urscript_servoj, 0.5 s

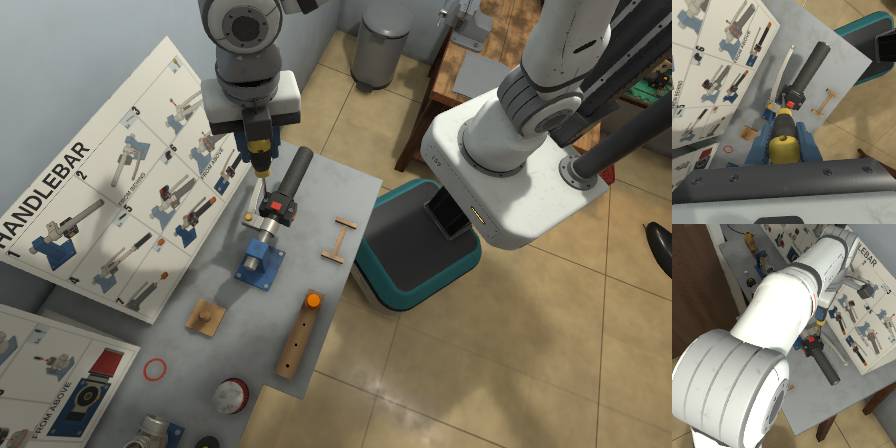R joints 14 20 95 4 65 -89, 572 -110 283, 1 7 -100, -96 28 1, 31. Torso joints 497. Camera 685 174 745, -30 -26 -92, -85 52 13
servoj([0.2407, 0.3544, 1.6555, 0.0732, 1.1400, -1.5538])
rq_move(183)
set_torso([0.497])

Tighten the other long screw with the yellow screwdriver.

servoj([0.2416, 0.3700, 1.6587, 0.0731, 1.1330, -1.6954])
rq_move(255)
